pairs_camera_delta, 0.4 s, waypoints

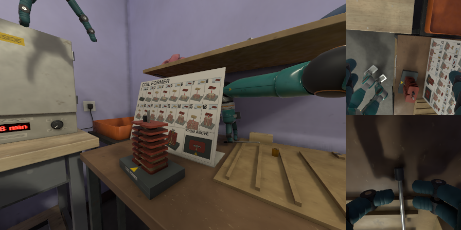R 266 120 516, 15 99 3, 56 -12 82, 22, tips 0 -20 130, 12 19 131, -12 19 131. L -319 -252 338, 4 97 24, 59 -22 77, 126, tips 0 75 145, 12 -74 147, -12 -74 147. Base. Head -3 6. Camera 182, 0 -100 -10

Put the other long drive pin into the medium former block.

R: position x=+0 y=+2 z=+0 rotation rx=-0.3 ry=+0.0 rz=-0.4 grip=-5 thumb thumb_x=+0 thumb_y=+4 thumb_z=+0 index index_x=+0 index_y=-4 index_z=+0 middle middle_x=+0 middle_y=-4 middle_z=+0 | L: position x=+0 y=+0 z=+0 rotation rx=+0.0 ry=+0.6 rz=+0.2 | base forward=+0 left=+0 turn_left=+0.0 | head pan=-0.1 tilt=+0.1
